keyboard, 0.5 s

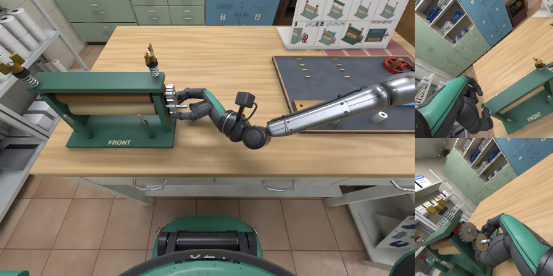R -83 310 280, -98 19 2, 2 0 100, 33, tips 13 18 124, 23 67 125, 4 65 124, -10 43 56, -22 42 51. L -309 100 241, -1 100 1, 0 1 -100, 18, tips 17 -24 107, 17 -70 107, 6 -43 74, -10 -40 66, -21 -39 60. Base. Head 0 46. Camera 380, 0 86 50, 100 0 0

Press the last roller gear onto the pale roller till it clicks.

R> d15 f1 x15 B 0 1 0.1
